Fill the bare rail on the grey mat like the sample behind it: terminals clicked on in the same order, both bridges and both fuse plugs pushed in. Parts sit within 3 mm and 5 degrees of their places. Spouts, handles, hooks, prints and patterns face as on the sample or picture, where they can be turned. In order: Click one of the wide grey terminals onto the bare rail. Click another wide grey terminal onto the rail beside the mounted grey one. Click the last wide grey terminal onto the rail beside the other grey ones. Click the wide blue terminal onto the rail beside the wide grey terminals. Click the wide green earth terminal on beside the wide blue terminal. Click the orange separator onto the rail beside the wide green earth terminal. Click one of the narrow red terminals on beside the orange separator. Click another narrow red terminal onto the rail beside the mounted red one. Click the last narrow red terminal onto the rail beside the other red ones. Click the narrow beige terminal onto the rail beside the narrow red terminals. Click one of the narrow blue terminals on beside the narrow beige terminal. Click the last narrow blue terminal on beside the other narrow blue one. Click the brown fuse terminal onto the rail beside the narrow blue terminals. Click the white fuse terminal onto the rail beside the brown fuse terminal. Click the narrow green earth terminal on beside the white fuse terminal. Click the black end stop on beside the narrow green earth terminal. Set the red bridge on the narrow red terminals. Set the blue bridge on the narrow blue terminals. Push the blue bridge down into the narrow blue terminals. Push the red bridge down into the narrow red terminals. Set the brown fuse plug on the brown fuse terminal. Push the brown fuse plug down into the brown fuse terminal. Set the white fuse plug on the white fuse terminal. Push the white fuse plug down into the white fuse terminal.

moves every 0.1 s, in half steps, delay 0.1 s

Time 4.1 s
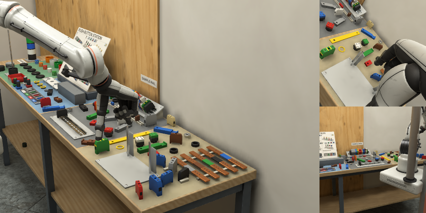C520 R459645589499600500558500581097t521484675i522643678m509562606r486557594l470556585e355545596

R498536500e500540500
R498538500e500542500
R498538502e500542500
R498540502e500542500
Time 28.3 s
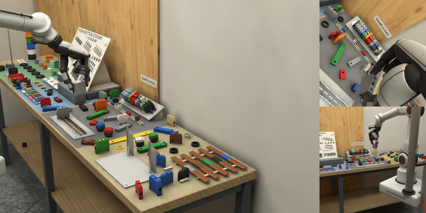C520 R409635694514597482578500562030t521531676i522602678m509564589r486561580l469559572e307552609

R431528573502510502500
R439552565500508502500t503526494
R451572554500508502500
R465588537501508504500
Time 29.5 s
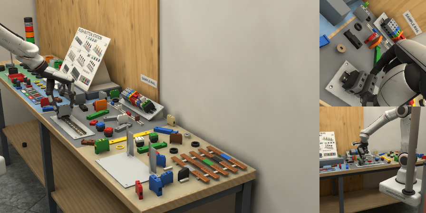C520 R391669716511598481585501553030t522531676i522602678m509564589r486561580l469559572e318553627

R500498498
hold
R498502500500502498500
R497504503
R497506503
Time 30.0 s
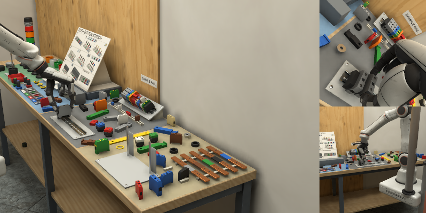C520 R391669716512598481585500552030t522531676i522602678m509564589r486561580l469559572e318553627

R498508500500500498500
R498510500
R498510500
R500512500
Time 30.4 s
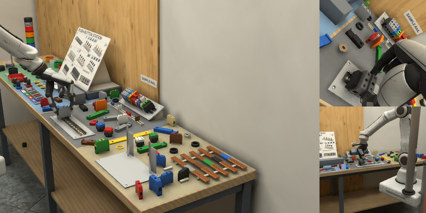C520 R390671717512597481585499552030t522531676i522602678m509564589r486561580l469559572e319553629

R500514500
R498516500
R500522498
R500522498
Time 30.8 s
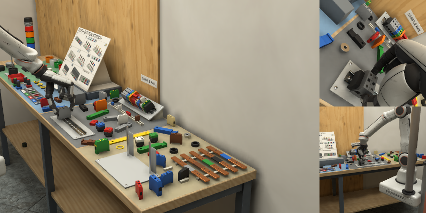C520 R390673717513597481585499552030t520531676i522602678m509564589r486561580l469559572e319554630

hold
hold
R501506496
R501496496
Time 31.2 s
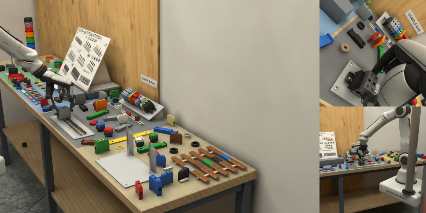C520 R390673717513597481585499552030t520531676i522602678m509564589r486561580l469559572e319554630

R501494496
R499492496t502526494
R500492498
hold
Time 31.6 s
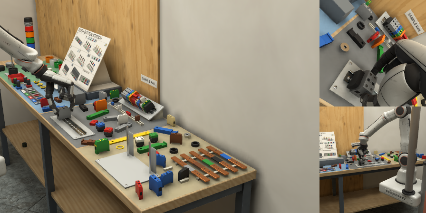C520 R390672717512597481585499552030t521531676i523602678m509564589r486561580l469559572e319554629

hold
R500496498t501513498i501486498
Rt500501500i500500501
R500482500t500499500i500501500
R501466504t500499500i500501500
R506450517500494500500t500498500i500502499
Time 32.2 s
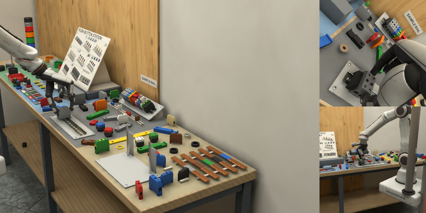C520 R390668718513597481585499553032t521530676i523604678m509564589r486561580l469559572e318553628

R513446532500488500500t500493500i500506500m500499505r500498503l501498503
R524454544500476502500t500491500i499508500m500499508r500497505l501497504
R529470547500468502500m500501510r500497509l501497508
R529484547500464500500m500500509r500498508
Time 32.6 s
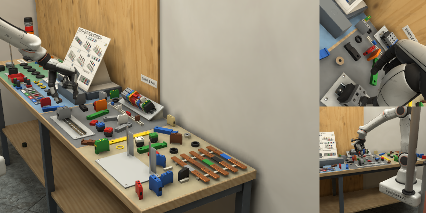C520 R395660726515597483575500566044t521522676i522611678m509563596r486558585l469556577e320553629

R529490545502464500500m500499508r500500505l500500505
R528494543502464502500m500498506r500500503l500500502
R527496539502462502500r500500503l500500502
R527498537504462499500l501500502
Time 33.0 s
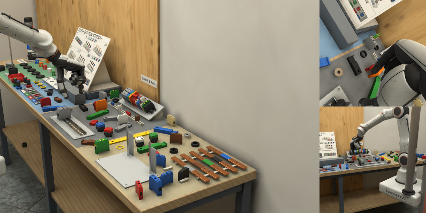C520 R401658736518597486555502584045t521521676i522612678m509561605r486558591l469556582e324555634

R527500537504464499500r500499502l501500502
R526500535502464500500
R524500533502464502500r500500501
R524500532502464502500l500500501
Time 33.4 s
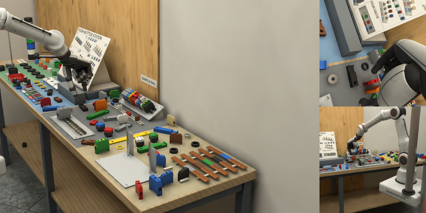C520 R406658744521597492530501595045t521521676i522612678m509561605r486557593l470556584e330558639

R524500533502464502500
R524500535502464502500
R524502535502464502500
R524502533502464502500
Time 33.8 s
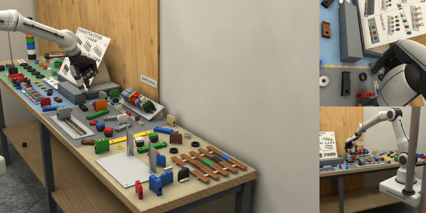C520 R412658753522598498503501600045t521521676i522612678m509561605r486557594l469556585e339562646

R522500534502464502500
R524500535502462502500
R525502539502462502500
R528504541502464502500
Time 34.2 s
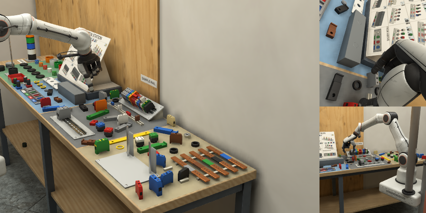C520 R417658761521598505474501597045t521521676i522612678m509561605r486557594l469556585e349571654

R528504541500464502500
R530506540500466502500
R530508542502468502500
R525510537502474502500
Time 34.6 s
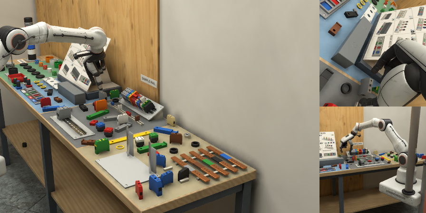C520 R424659771518598510450500587045t521521676i522612678m509561605r486557594l469556585e361587665

R522514532500478500500
R516518523500484500500
R509524514
R505518505502498500500
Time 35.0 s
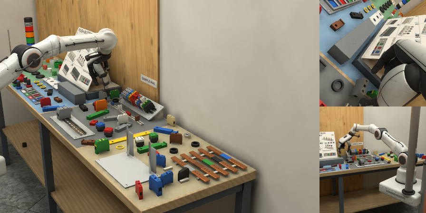C520 R427663777516598512440500580045t521521676i522612678m509561605r486557594l469556585e368605672

R502508500
hold
hold
hold
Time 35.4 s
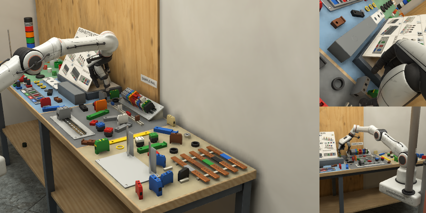C520 R428665777517598513440500580045t521521676i522612678m509561605r486557594l469556585e369605672

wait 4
R503510497
R508524498500498500500
R508530500
R504524501
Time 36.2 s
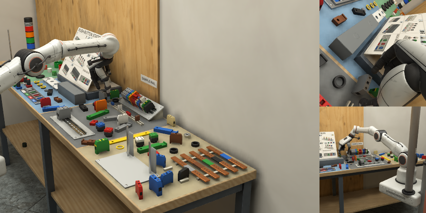C520 R429669777516598513439500579045t521521676i522612678m509561605r486557594l469556585e370609673

R503510495
R506500490
R508496488
R506498490
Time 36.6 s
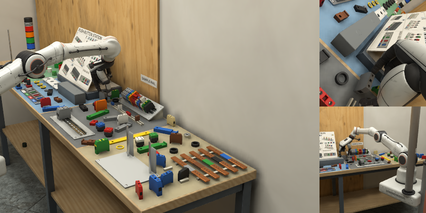C520 R430671776517598513439500579045t521521676i522612678m509561605r486557594l469556585e370609672

R498502498
R491508506
R490514509
R493518506
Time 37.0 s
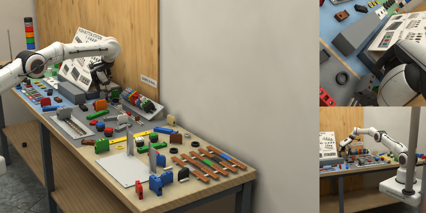C520 R430673777516598513439500579045t521521676i522612678m509561605r486557594l469556585e370609673

R495518503
R496514501
R500506498
hold
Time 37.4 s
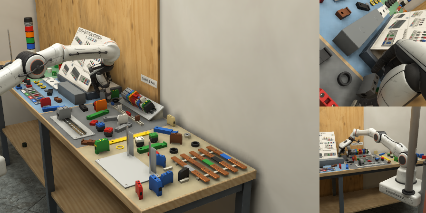C520 R429676778517598513439500579045t521521676i522612678m509561605r486557594l469556585e370610673

hold
R498498498
Rt500503500i500497500
Rt500506500i500495500
Ri500495500
Rt500505500i500495500
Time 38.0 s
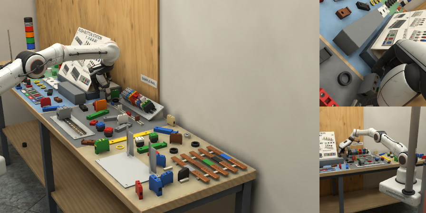C520 R429676778517598513439500579039t521524676i522609678m509561605r486557594l469556585e370609673

Rt500504500i500494500
Rt500504500i500494500
Rt500504500i500494500
Ri500495499
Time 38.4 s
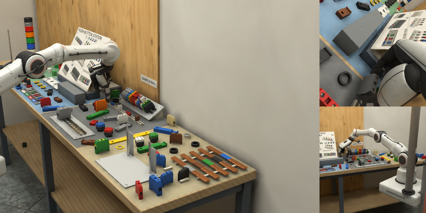C520 R429676778517598513439500579032t521528677i522603679m509561605r486557594l469556585e370609673

Rt501514498i501485497m500500497r500500497l501500497
Rt502524495i503476494m500500495r500500496
R500496498t502528493i503474493r500500496l501501496
R497480497t502529493i503472493m500500495r500500496l501501496
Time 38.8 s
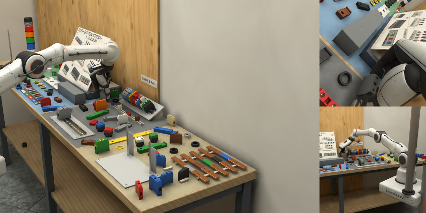C520 R429676778516598513439500579030t521530676i522601678m509561601r486557590l470556581e370609673

R497460495m500500496r500500496
R493434489500504500500m500500496r500500496l501501497
R490420482500508500500m500500496r500501496l500501497
R484426473500516500500m500500496r500501496l500501497
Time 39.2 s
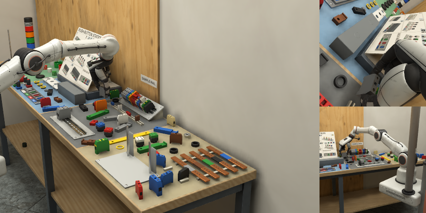C520 R428664776517598512441500581030t521530676i521601678m509561596r486557586l470558577e368602671

R480444466498524500500m500500496r500501496l500501497
R477456460498530500500m500501496r499501496l500501497
R475464452500534500500
R473474443500536500500
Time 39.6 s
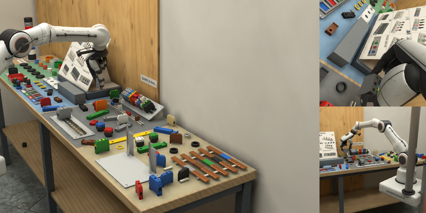C520 R423654767519598508460500592030t521530676i521601678m509562591r486559581l469559573e357580661

R470482441500538498500m500502498r500502499l500500499
R471490443500538498500
R472496447498538500500
R474498449498538500500r499502499
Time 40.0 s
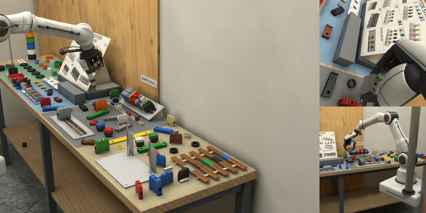C520 R417652755521598503489499599031t521530676i521601678m509564589r486560580l469559573e344565648

R474498450498536500500
R474496449498538498500
R474496450498538498500
R474498450498538498500
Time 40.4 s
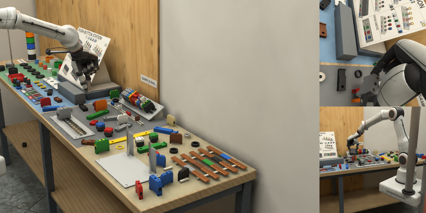C520 R411652743520598496521499598031t521530676i521601678m509564589r485561580l469559572e333558639

R476498450498538500500
R476498450498538500500
R476498448498538498500
R474498449496538499500
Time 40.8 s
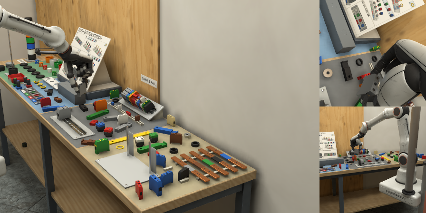C520 R406652733519598492545499589031t521530676i521601678m509564589r485561580l469559572e324554630

R473500445496538501500
R473502443496538501500
R472508441496538499500
R471516443496538499500
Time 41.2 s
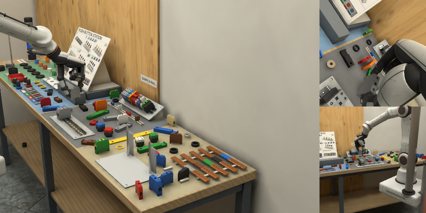C520 R399654719515598486571499570031t521530676i521601678m509564589r485561580l469559572e317552622

R469532446496538499500
R471546453496534501500
R477560472496524501500
R488560491496512501500
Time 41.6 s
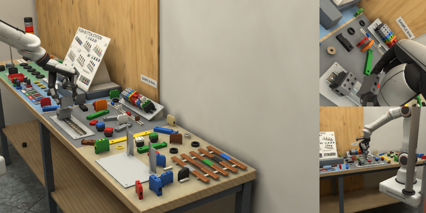C520 R394662711511598483584500554031t521530676i521601678m509564589r485561580l469559572e315552621

R494550499
R497530503498502498500
R498514500
R500502500500500500500
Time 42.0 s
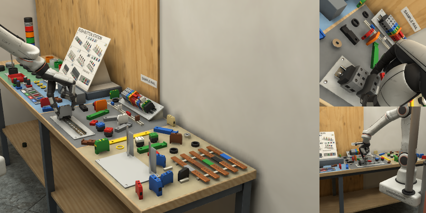C520 R393670712511598481585500552031t521530676i521601678m509564589r485561580l469559572e318553625

R500498498
Rt501528493
R500500500
R499502504500498500500
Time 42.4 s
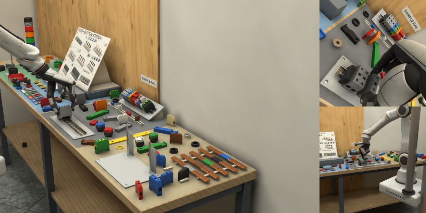C520 R393670712511598481585500553031t520530676i521601678m509564589r485561580l469559572e318553625

R498506509
R497510507502498500500
R499512504
R498512500
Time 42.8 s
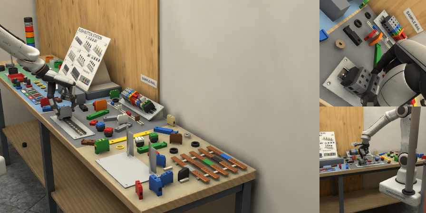C520 R392672713511598482584500554031t520530676i521601678m509564589r485561580l469559572e319553627

R498510502
R498512500
R498514500
R498518500
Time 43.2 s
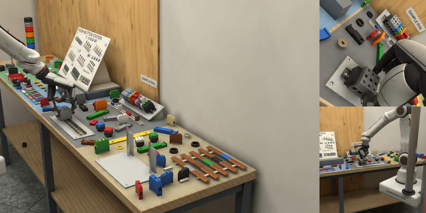C520 R392675714512598482584500554031t519531676i520601678m509564589r485561580l469559572e319553628

R500522498
Rt505528494
hold
hold
R499506496
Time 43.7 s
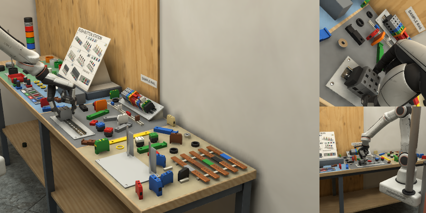C520 R392675714512598483584499553031t519530676i520601678m509564589r485561580l469559572e319553629

R499496496
R500494498
R500492498
hold
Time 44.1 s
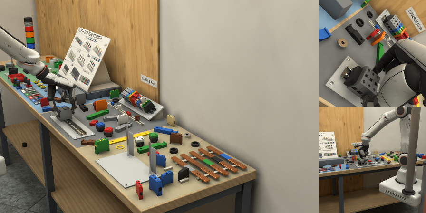C520 R392674714512598482584500554031t520531676i521601678m509564589r485561580l469559572e319553628

hold
R500496498t501521496i503478495
Rt500507499i501493499
R500482500t500499500i500501500
R500462498t500499500i500501500
R505436487500502500500t500499500i500502500
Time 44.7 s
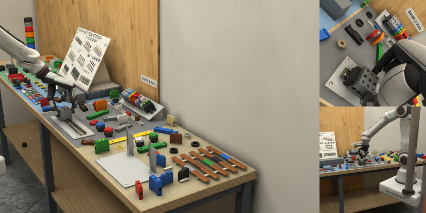C520 R392671714512598483584500554034t520529677i521603678m509564589r485561580l469559572e318553626

R513428466500506500500t500498500i500503500m500500501r500500501l500500501
R525436439502512500500t500493500i500508500m500499507r500500504l500500504
R537452418502518500500t501492500i501508500m500499508r500497508l500499505
R544470404502520502500m500500508r501495507l502497508
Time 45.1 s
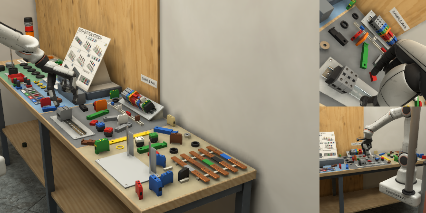C520 R397658702511598483588498547042t520523677i521610678m509563594r485560584l468559576e312552615

R545482400502522500500m500500508r500497507
R546490397502524500500m500499507r500499506l501500504
R547496399500526498500m500498506l500500502
R548500397500528498500m500499504r500500503l500500502
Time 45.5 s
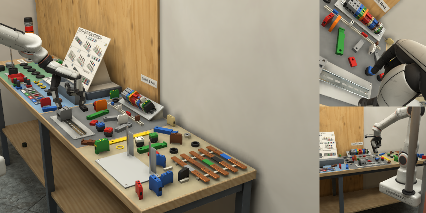C520 R406655681507599485595498531045t521520677i522612678m509562603r486557592l469557582e305552608

R546500397502528498500r500500502
R546500395502528498500
R546500397502530498500l501499501
R550502396502532498500
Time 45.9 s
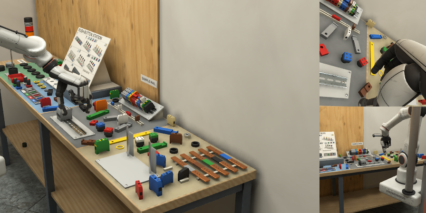C520 R416655659505599487599497510045t521520677i522612678m509562606r486557594l469556584e301553607

R553500398502532498500
R553502400500532498500
R553502402500532498500
R560502402502532498500
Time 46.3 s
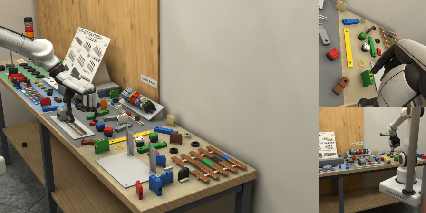C520 R427655637502599489599497486045t521520677i522612678m509562606r486557594l470555584e303552611

R562500404502532498500
R565502405502534498500
R565502407502534498500
R567502409502532498500
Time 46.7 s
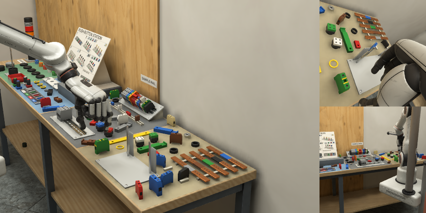C520 R440655618500600492593497463045t521520677i522612678m509562606r486557594l470555584e314552614

R570500412499532496500
R573502414499530496500
R575502415502530498500
R575502415502530498500
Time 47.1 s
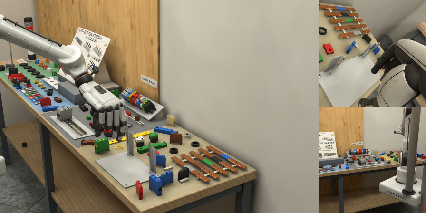C520 R455655599499600495582498443045t521520677i522612678m509562606r486557594l470555584e330554614

R575502417502530498500
R575502417501528496500
R575502415499526496500
R574504418500524498500
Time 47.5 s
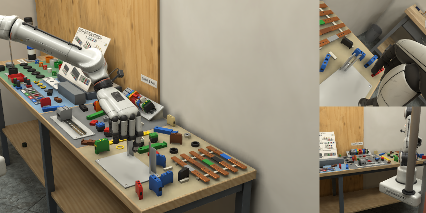C520 R471655581499600498569499427045t521520677i522612678m509562606r486557594l470555584e348560611

R574508418502524498500
R572514420502522498500
R567518423499520496500
R556526438499516496500
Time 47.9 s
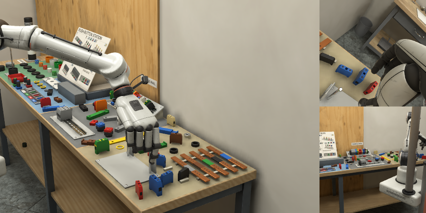C520 R488658562499600500555501416045t521520677i522612678m509562606r486557594l470555584e365570605

R541532456500512498500
R523534474
R508530490
R502516500497500497500
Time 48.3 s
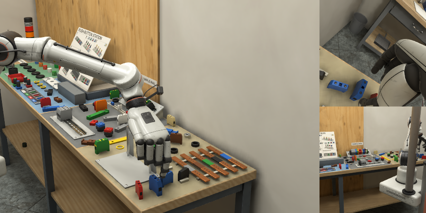C520 R492664557499600501551501414045t521520677i522612678m509562606r486557594l470555584e373577602

hold
R498500502
hold
R498502500
